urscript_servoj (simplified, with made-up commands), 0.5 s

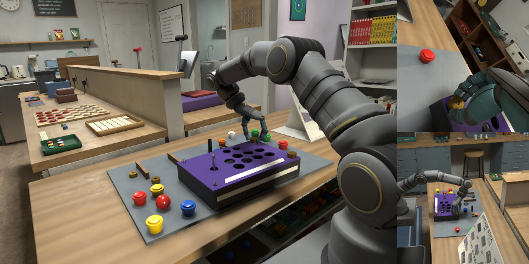R joints 16 48 12 58 -31 104 144, 501 -143 80, 0 -1 -100, -86 -51 0, 22, tips 12 22 105, 21 56 105, 4 57 105. Torso joints 447. Base. Camera -63 377 358, 83 -47 -31, -51 -86 -6
servoj([0.2798, 0.8368, 0.2125, 1.0210, -0.5344, 1.8196, 2.5157])
rq_move(186)
set_thumb([0.012, 0.022, 0.105])
set_index([0.021, 0.056, 0.105])
set_middle([0.004, 0.057, 0.105])
set_torso([0.447])
set_base([0.000, 0.000, 0.0000])

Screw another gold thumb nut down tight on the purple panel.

servoj([0.2822, 0.8338, 0.2135, 1.0260, -0.5362, 1.8126, 2.5073])
rq_move(158)
set_thumb([0.012, 0.018, 0.105])
set_index([0.020, 0.061, 0.105])
set_middle([0.005, 0.060, 0.105])
set_base([0.000, 0.000, 0.0001])
